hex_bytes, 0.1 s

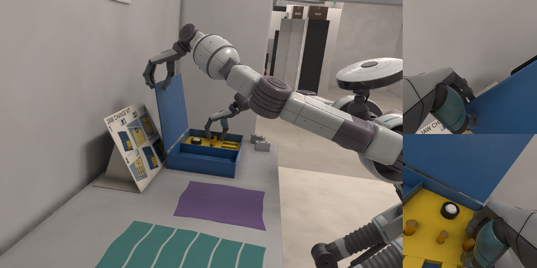R 121 541 1873, -4 100 4, -90 -6 43, 44, tips 21 26 153, 34 90 155, 9 90 154. L -163 241 1553, -9 100 1, 98 9 -18, 28, tips 21 -34 153, 34 -83 154, 9 -83 155. Base. Camera 598, 2 27 96, 100 -8 0

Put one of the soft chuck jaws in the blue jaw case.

7D9835770800800800A1B800800800800800800800800800800800800800800800C31800800800800800800800800800800800800
